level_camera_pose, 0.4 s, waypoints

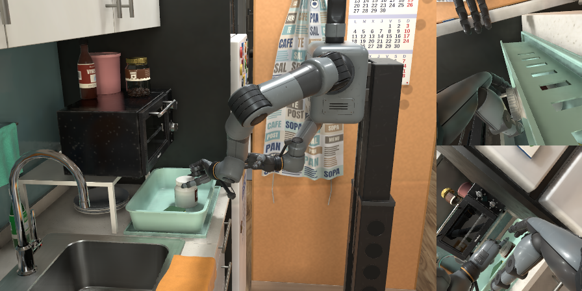R 81 550 1553, -69 -1 -73, -73 3 69, 96, tips 17 -13 122, 29 106 123, 6 107 125, -18 108 121. L -121 585 1491, -91 40 14, -10 12 -99, 52, tips 16 -3 124, 28 -100 125, 6 -44 66, -13 -42 58. Camera 689, 0 29 96, 100 2 0
R520637638431499427427503569096t500500500i500500500m500500500r500500500 L470646623409540514490512401052t500500500i500500500m500500500r500500500

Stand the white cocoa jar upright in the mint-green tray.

Rt500499500r500499500 L470646623409540514490512401072t501517498i501495499m500500508r500502507
